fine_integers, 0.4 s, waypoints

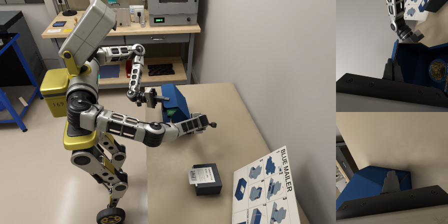R 579 -77 53, 5 64 -77, -6 -76 -64, 0. L 442 -9 204, 88 -48 7, 8 -1 -100, 2. Base. Camera 267 -887 945, 15 72 -68, 98 -20 0
57943,-7680,5345,-24431,917,-302,0,44160,-937,20411,-8638,15065,-15905,237,0,0,0

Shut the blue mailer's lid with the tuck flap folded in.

57857,-7617,5333,-24425,898,-275,0,43570,-1428,22071,-13729,18923,-13384,4239,2,-2,-2
